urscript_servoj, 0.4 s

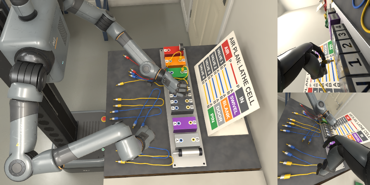R joints -15 60 8 121 84 -68 -39, 435 -348 136, -1 0 -100, 57 82 0, 39, tips 17 9 116, 27 84 117, 6 44 75, -13 40 67. L joints 37 21 -63 64 -79 -20 69, 667 -68 90, 91 5 -42, -19 94 -29, 0, tips 16 -35 108, 25 -58 110, 6 -45 63, -14 -43 56. Torso joints 720. Base. Camera 451 -737 1137, -2 54 -84, 100 -4 -5
servoj([-0.2607, 1.0555, 0.1326, 2.1110, 1.4721, -1.1888, -0.6787]) # right
rq_move(152) # right
set_thumb([0.017, 0.009, 0.116]) # right
set_index([0.027, 0.084, 0.117]) # right
set_middle([0.006, 0.044, 0.075]) # right
set_ring([-0.013, 0.040, 0.067]) # right
servoj([0.6515, 0.3607, -1.0951, 1.1132, -1.3846, -0.3434, 1.2043]) # left
rq_move(254) # left
set_thumb([0.016, -0.035, 0.108]) # left
set_index([0.025, -0.058, 0.110]) # left
set_middle([0.006, -0.045, 0.063]) # left
set_ring([-0.014, -0.043, 0.056]) # left
set_torso([0.720])
set_base([0.000, 0.000, 0.0000])

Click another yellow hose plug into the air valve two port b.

servoj([-0.2585, 1.0556, 0.1308, 2.1092, 1.4720, -1.1890, -0.6786]) # right
servoj([0.6665, 0.3503, -1.1172, 1.0649, -1.4489, -0.3482, 1.2891]) # left
set_thumb([0.018, -0.046, 0.102]) # left
set_index([0.024, -0.047, 0.103]) # left
set_base([0.000, 0.000, 0.0001])
